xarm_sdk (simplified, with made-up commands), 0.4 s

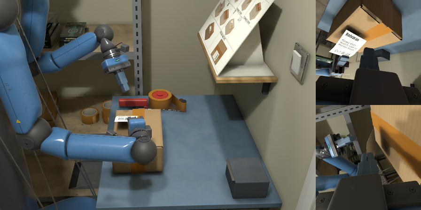R 378 -50 178, -21 96 -20, -1 -21 -98, 0. L 346 123 212, 36 -50 -79, 81 58 0, 0. Base. Camera 446 -1001 834, 2 85 -53, 100 -2 1
right.set_servo_cartesian([378.3, -49.8, 177.7, -101.7, 2.8, 11.6])
right.set_gripper_position(3)
left.set_servo_cartesian([346.1, 123.0, 211.9, 179.9, 38.1, 125.6])
left.set_gripper_position(0)
base.move(0.0, 0.0, 0.0)

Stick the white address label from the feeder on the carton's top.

right.set_servo_cartesian([378.8, -51.9, 146.2, -105.2, 3.7, 12.7])
right.set_gripper_position(0)
left.set_servo_cartesian([352.7, 66.1, 178.8, 179.9, 38.1, 125.1])
left.set_gripper_position(3)
base.move(0.1, 0.0, 0.0)
